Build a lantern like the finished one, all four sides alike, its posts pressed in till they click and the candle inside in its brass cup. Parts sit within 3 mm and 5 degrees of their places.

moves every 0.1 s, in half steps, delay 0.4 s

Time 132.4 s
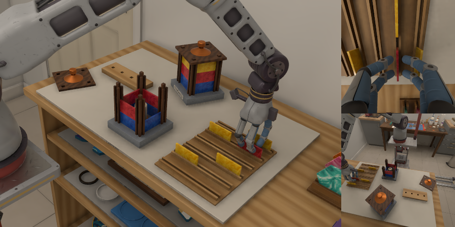C535 R564672474500600500567500574016t519484646i518516646m482517646r482484646e496549451

Rt500504500i500495500m500495500r500505500
Rt500502500i500500499m500498500r500500499
Rt500503498i500493496m500494497r500507496
Rt500507496i500487493m500488494r500514493
Rt500510495i500482492m500484492r500518492
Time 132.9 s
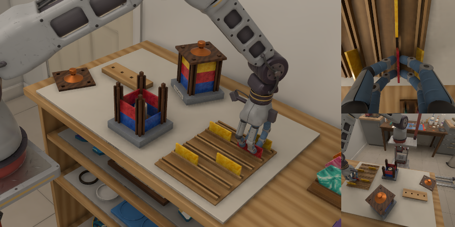C535 R564673474500600500567500574003t519490646i518510647m482510647r482491647e496549451

R500498500i500484493
R500482500
R496462502500498500500
R479452504500486500500
R463450510500472500500
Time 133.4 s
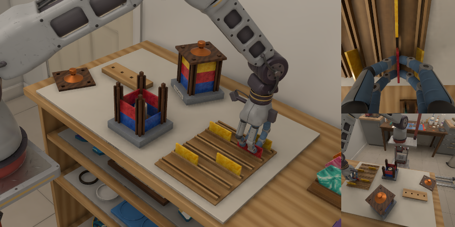C535 R564673474500600500567500574000t519492646i518508646m482508646r482492646e496549451

R450452513500464500500
R449458515500462500500
R446462515499462502500
R444464515499462502500
R441464516500462500500
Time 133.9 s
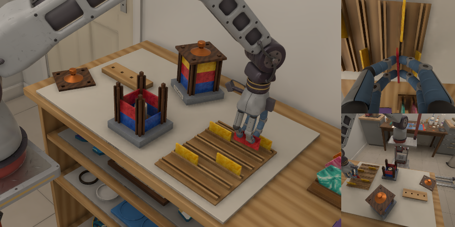C535 R560664475500600500559500581000t519492646i518507646m482508646r482492646e491541450

R442466517500462500500
R444466515500462500500
R444466515499462502500
R442466514499462502500
R441470516502462501500
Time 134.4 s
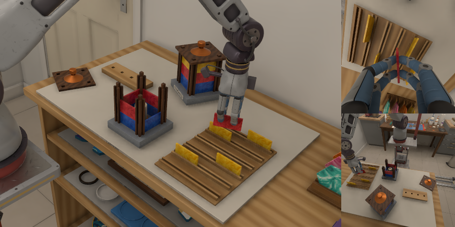C535 R545654479500600500528500596000t519492646i518507646m482508646r482492646e480528452

R441468516502462501500
R442468517500462500500
R442470517500462500500
R441470516499462502500
R441470516499462502500
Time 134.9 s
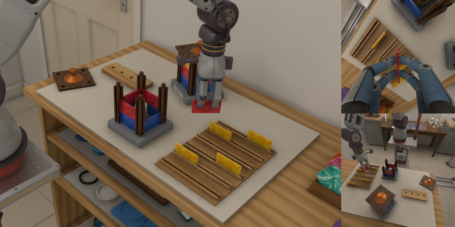C535 R529645483500600500492500600000t519492646i518507646m482508646r482492646e468517452

R440472517500462500500
R438474516502464501500
R438476516500464503500
R440480517499462502500
R441486516500464500500
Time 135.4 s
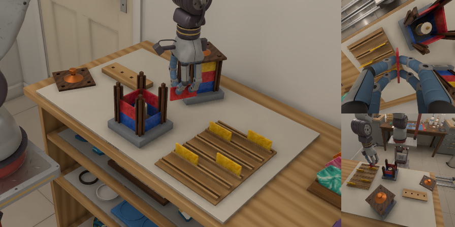C535 R513636488500600500458500591000t519492646i518507646m482508646r482492646e455509451

R456502512500476500500
R477516508500490500500
R492516504
hold
R500500500
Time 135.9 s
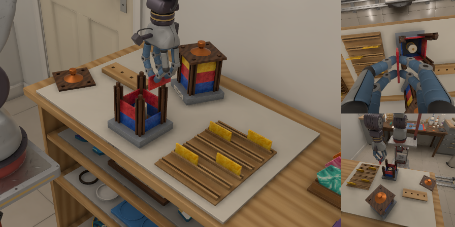C535 R497631492500600500429500571000t519492646i518507646m482508646r482492646e444503450

hold
R500502500
R500510500500502500500
R497518500500504500500
R497524500
R500528500
R500544500
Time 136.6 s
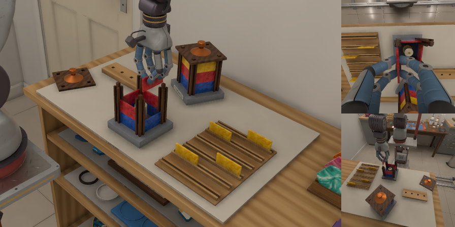C535 R494633493500600500426500568000t519492646i518507646m482508646r482492646e443503451

R500560500t500510495i500486494
R500574500
R501578498
R498562499
R498542499
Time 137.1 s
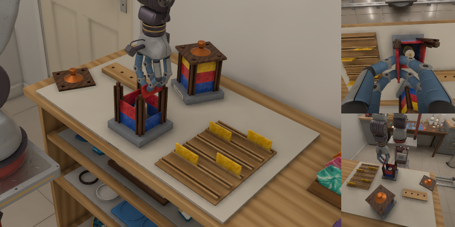C535 R493641493500600500428500569000t519492646i518507646m482508646r482492646e447506454

R500520500
hold
hold
hold
R500498500t500508496i500489495m500488494r500512494
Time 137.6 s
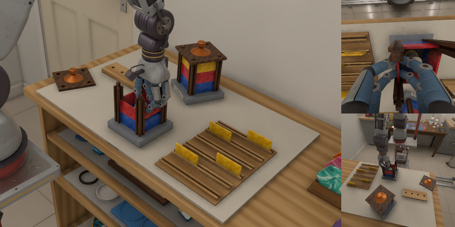C535 R493658493500600500428500569000t519492646i518508646m482508646r482492646e456514462

R500496500t500503499i500496499m500496499r500504499
Rt500499500i500501500m500501500r500499500
hold
Rt500499500
Ri500501500m500501500r500499500
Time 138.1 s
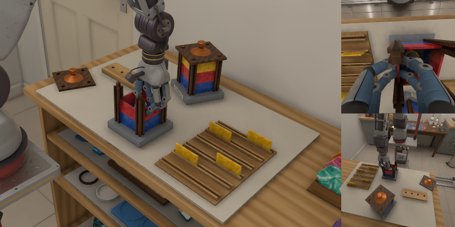C535 R494658493500600500428500569000t519492646i518508646m482508646r482492646e457515463

Rt500497500i500503500m500503500r500497500
Rt500493500i500508500m500507500r500492500
Rt500491500i500510500m500509500r500490500
hold
hold
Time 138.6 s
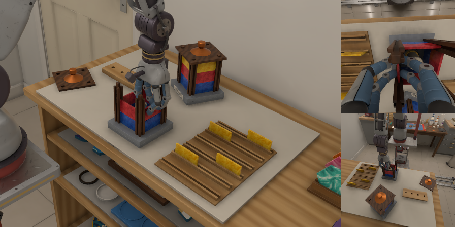C535 R494658493500600500428500569005t519489646i518510647m482510647r482490647e457514462

R500480500m500502500
R500456500
R500430500
R501422498500502500500
R510440487500514500500
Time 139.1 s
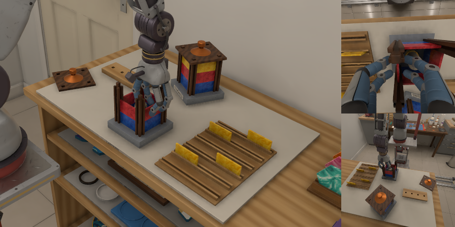C535 R494658493500600500428500569024t519480646i518520647m482519647r482480647e456514462

R521470478500526500500
R526494472499532502500
R524504471500536500500
R526512472500538500500
R523514472500536500500
